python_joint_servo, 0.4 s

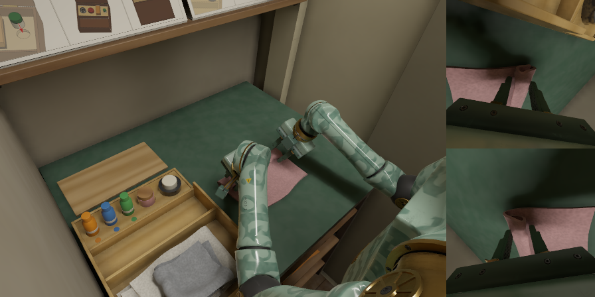R joints 19 4 -8 104 46 -108 -46, 514 -181 837, 43 17 -89, -90 1 -43, 36. L joints 32 0 -38 91 40 -101 -22, 517 8 837, 42 -19 -89, 90 -2 43, 36. Torso joints 342. Base. Camera 135 416 1495, 53 -50 -69, -66 -75 4
right.servo_j([0.330, 0.067, -0.139, 1.819, 0.805, -1.884, -0.805])
right.gripper.move(0.036)
left.servo_j([0.550, 0.006, -0.669, 1.594, 0.693, -1.767, -0.385])
left.gripper.move(0.036)
torso.move(0.342)
base.move(0.000, 0.000, 0.000)

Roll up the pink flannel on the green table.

right.servo_j([0.602, -0.082, 0.009, 1.536, 1.048, -2.465, -0.536])
left.servo_j([0.757, -0.164, -0.436, 1.260, 1.044, -2.174, -0.300])
